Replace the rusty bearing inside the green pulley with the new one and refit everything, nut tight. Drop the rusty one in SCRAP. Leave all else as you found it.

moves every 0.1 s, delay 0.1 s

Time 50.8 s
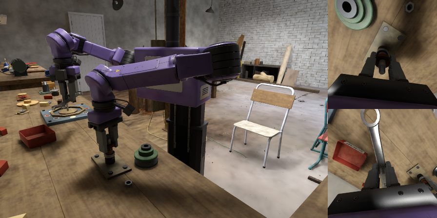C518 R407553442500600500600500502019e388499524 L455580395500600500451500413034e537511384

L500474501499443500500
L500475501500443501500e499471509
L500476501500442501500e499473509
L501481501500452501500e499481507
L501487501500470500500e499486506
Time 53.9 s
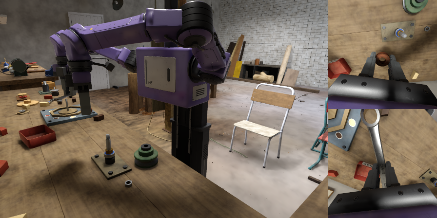C518 R397553467500600500598500481019e396499551 L435553406500600500532500405033e517489388

R500499501500501500500 B500500423
L500500501 B500500420
R501499501 B500500419
B500500420
B500500421
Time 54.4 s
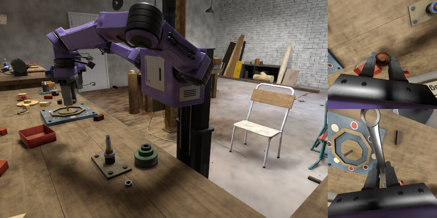C518 R392553500500600500589500455019e416499584 L413553431500600500506500400033e484489393

L501499500 B500500424
B500500427
B500500433
B500500439
B500500447
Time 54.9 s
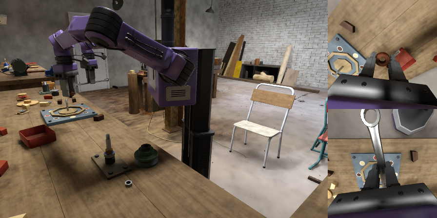C518 R398553538500600500571500430019e443499609 L397553467500600500475500403033e455489407

B500500454
R500499498 B500500463
L500500498 B500500473
B500500483
R499499498500499500500 L500500497
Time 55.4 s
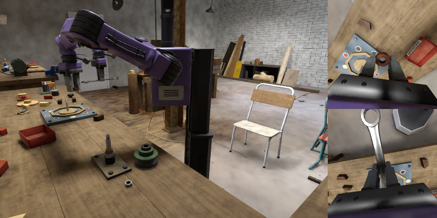C518 R405553556500600500560500420019e461499620 L393553486500600500461500408033e441489418

hold
hold
hold
R501500500
hold
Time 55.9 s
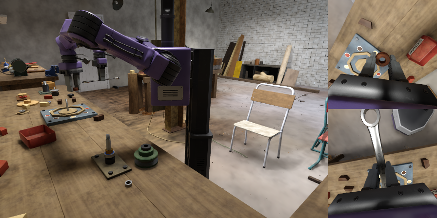C518 R406553558500600500559500419019e463499620 L393553488500600500459500409033e440489419

hold
hold
L495506489500497500500
L489513478500493500500
L482521463500488500500
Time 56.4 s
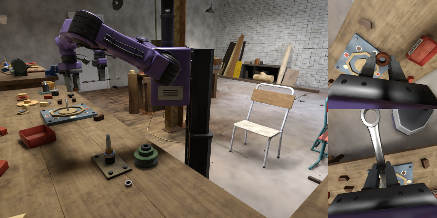C518 R406553558500600500559500419019e462499620 L392554486500600500461500408033e440490419

L477526454500484500500e502515477
L474529447500481500500e502517476
L473531445500480500500e502518477
L473532445500479500500e502519479
L473531446500479501500
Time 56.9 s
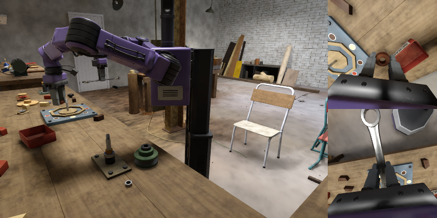C518 R406553558500600500559500419019e463499620 L382565467500600501484501401033e441495410

L474531446500480501500
L474530447500481501500
L478526454499484500500
L483521464499488500500e498515495
L489512478
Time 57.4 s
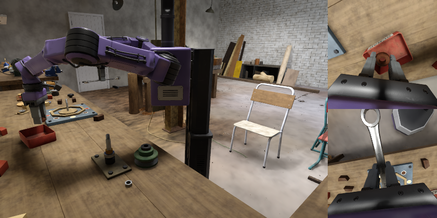C518 R406553558500600500559500419019e463499620 L372577447500600501510501400033e441502404

hold
hold
L501500500500499500500
hold
hold
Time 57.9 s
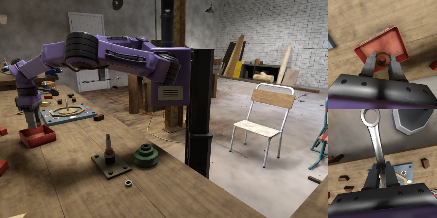C518 R406553558500600500559500419019e463499620 L369580441500600500516500401033e441505403

L500499500
L500504500
L500512500
L500523500
L500530500
L500531500
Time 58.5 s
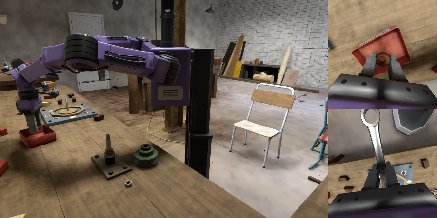C518 R406553558500600500559500419019e463499620 L369585441500600500516500401033e440506403

L500528500
L500519500
L501510500
hold
hold
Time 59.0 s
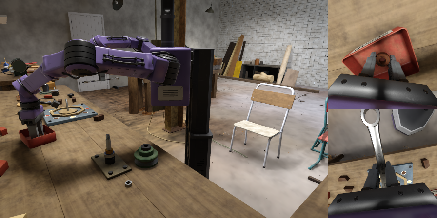C518 R406553558500600500559500419019e463499620 L369594441500600500516500401033e439510405

hold
L500500500500500500515
hold
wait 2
L501498500
L501488500e503498496
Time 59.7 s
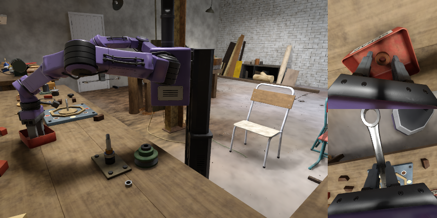C518 R406553558500600500559500419019e463499620 L369594441500600500516500401048e439511405

L501476499
L501463498
L503455495
L509451487500498500500
L515450479500497500500e522478479
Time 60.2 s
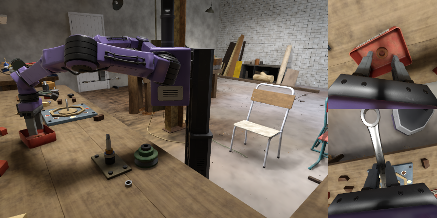C518 R406553558500600500559500419019e463499620 L369584441500600500516500401048e441506403

L519451471500496500500e526481474
L522453467500496500500e529483473
L524455465500496499500e531485474
L524458465500496499500
L521465470500497499500
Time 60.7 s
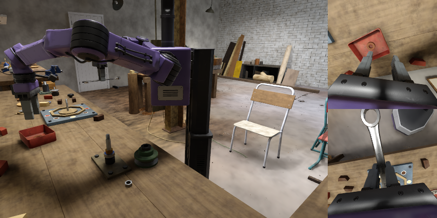C518 R406553558500600500559500419019e462499620 L375566431499600500521500402048e452498393

L517473475
L511485484500499499500
L505493492
hold
hold
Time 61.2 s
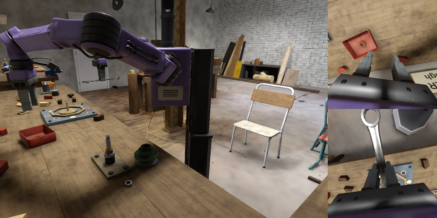C518 R406553558500600500559500419019e463499620 L383553420499600501524501403048e460495386

hold
B500500495
B500500486
B500500475
L500499502 B500500465
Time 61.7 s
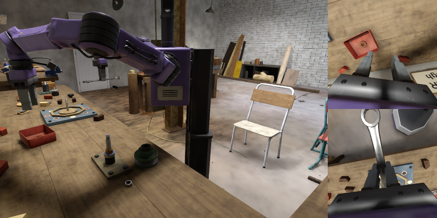C518 R407553559500600500558500418019e464499621 L381553422500600501522501403048e458495388

B500500456
R501499502 L500499502 B500500448
B500500441
L500500501 B500500435
B500500429
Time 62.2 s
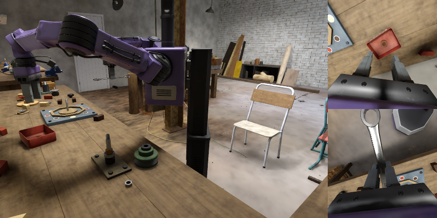C518 R419553578500600500543500410019e486499629 L370553447500600500505500400048e439495400

R501500501 B500500425
B500500422
B500500420
L500499500 B500500419
B500500420
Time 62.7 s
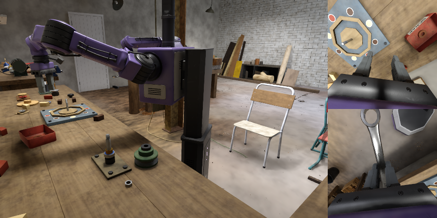C518 R445553603500600500515500401019e524499632 L361553491500600500477500403048e414495426

B500500422
B500500425
B500500430
B500500436
B500500443
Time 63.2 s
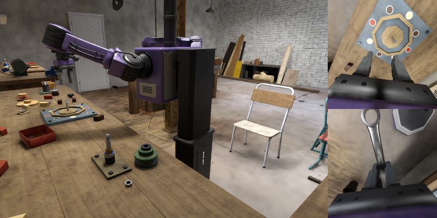C518 R474553618500600500489500401019e561499625 L363553533500600500452500412048e397495459

R499499499 L500500498 B500500450
B500500459
B500500468
R499499499 B500500478
L499500498 B500500488
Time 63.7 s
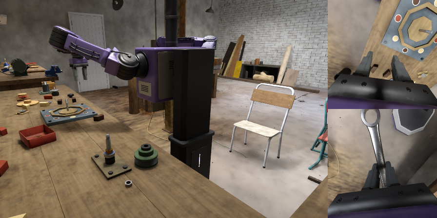C518 R497553624500600500470500405019e582499616 L372553562500600500436500423048e391495481

R498499499 B502500496
L499500498 B511500500
B524500501
B536500501
B547500500
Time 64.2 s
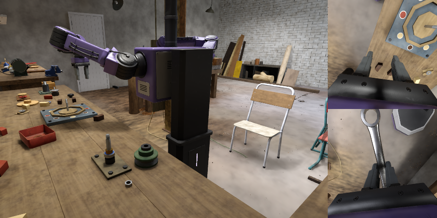C518 R498552627500600501467500405019e581499618 L372552568500600501434501425048e388495487

B556500500
B561500500
B563500500
B563500500
B560500500
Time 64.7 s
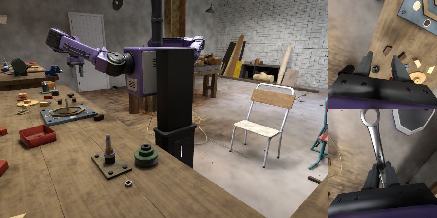C518 R482553650500600500467500405019e564499643 L356553591500600500434500425048e370495511

B553500500
B545500500
B534500500
B522500500
hold
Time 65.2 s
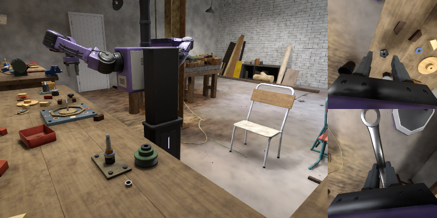C518 R464554676500600500467500405019e548499664 L338554616501600500434500425048e355495533

hold
hold
hold
hold
hold
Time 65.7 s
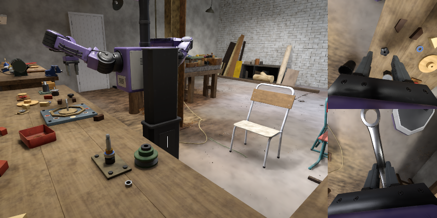C518 R464553676500600500467500405019e547499666 L337553617500600501434500425048e353495535

L492507492500501500504
L485514481
L475524470500502500500
L467531464500503500500
L463535460500504500500e493526470
